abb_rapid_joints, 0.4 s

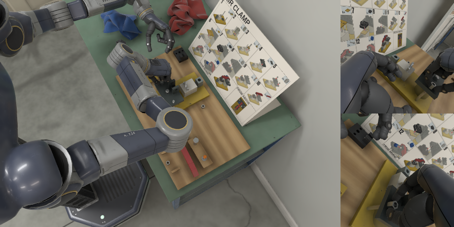R joints -3 71 -98 83 34 -92 89, 466 56 118, 0 -21 -98, 100 -1 1, 6, tips 16 32 124, 16 60 125, 7 45 63, -10 42 56, -22 41 51. L joints 45 52 -65 45 116 -84 -28, 517 174 138, -49 -74 -46, -83 56 0, 51, tips 15 -14 124, 23 -79 125, 7 -80 126, -10 -40 65, -21 -39 59. Torso joints 695. Base. Camera 267 -411 1049, 16 33 -93, 88 -48 -2
T_ROB_R: MoveAbsJ [-3.4,70.9,-98.3,83.1,34.2,-91.8,88.6], vmax, fine, tool0;
T_ROB_R: g_MoveTo 6.0;
T_ROB_R: Set_thumb [15.6,31.7,124.1];
T_ROB_R: Set_index [15.9,60.1,125.1];
T_ROB_R: Set_middle [6.8,45.2,63.1];
T_ROB_R: Set_ring [-10.5,42.5,55.9];
T_ROB_R: Set_little [-21.8,41.4,51.1];
T_ROB_L: MoveAbsJ [45.0,51.5,-65.1,44.5,115.9,-83.6,-28.3], vmax, fine, tool0;
T_ROB_L: g_MoveTo 50.6;
T_ROB_L: Set_thumb [14.5,-14.0,124.1];
T_ROB_L: Set_index [23.3,-79.2,125.5];
T_ROB_L: Set_middle [6.9,-79.9,125.7];
T_ROB_L: Set_ring [-10.3,-40.4,65.5];
T_ROB_L: Set_little [-21.5,-38.9,59.4];
Set_torso [695.5];
Set_base [0.0,0.0,0.0];

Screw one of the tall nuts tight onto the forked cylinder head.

T_ROB_R: MoveAbsJ [13.3,77.0,-108.6,95.1,35.8,-56.2,53.8], vmax, fine, tool0;
T_ROB_R: g_MoveTo 6.7;
T_ROB_R: Set_thumb [15.5,32.0,123.9];
T_ROB_R: Set_index [15.8,61.3,125.0];
T_ROB_R: Set_middle [6.8,44.7,63.3];
T_ROB_R: Set_ring [-10.5,42.5,56.9];
T_ROB_R: Set_little [-21.1,40.9,51.7];
T_ROB_L: MoveAbsJ [44.9,51.6,-65.1,44.2,115.9,-83.7,-28.6], vmax, fine, tool0;
T_ROB_L: g_MoveTo 50.3;
T_ROB_L: Set_thumb [14.5,-14.3,124.1];
T_ROB_L: Set_ring [-10.4,-40.4,65.6];
T_ROB_L: Set_little [-21.1,-38.9,59.4];
Set_torso [696.8];
